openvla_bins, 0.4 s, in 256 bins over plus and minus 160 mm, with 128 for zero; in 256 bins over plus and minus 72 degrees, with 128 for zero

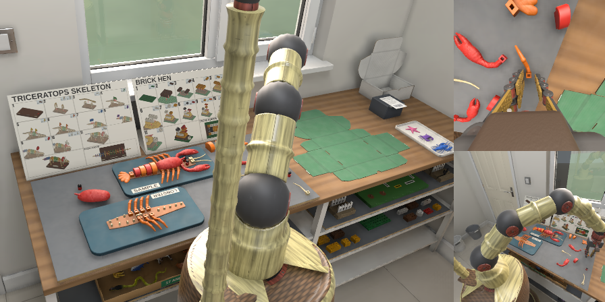R 172 12 1737, -9 82 56, 69 -35 63, 26. Base. Camera 1000, 9 -82 -56

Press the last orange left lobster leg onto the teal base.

128 129 128 128 128 128 0 128 128 128
